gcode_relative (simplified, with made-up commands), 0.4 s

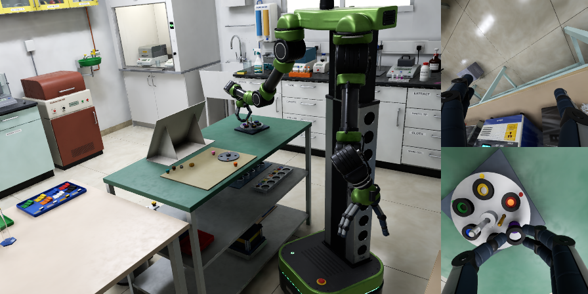R 91 -792 75, 0 0 -100, 98 -18 0, 23, tips 0 -21 145, 12 20 146, -12 19 146. L 372 633 127, 25 28 -93, -95 23 -19, 126, tips 0 75 145, 12 -74 147, -12 -74 147. Base. Camera 1110 1389 848, -33 -87 -37, -92 39 -9

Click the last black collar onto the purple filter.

T1 G91 G1 X-0.4 Y-0.2 Z-2.4 A0.0 B0.0 C0.0 S8.5
T2 G91 G1 X0.3 Y0.0 Z-0.1
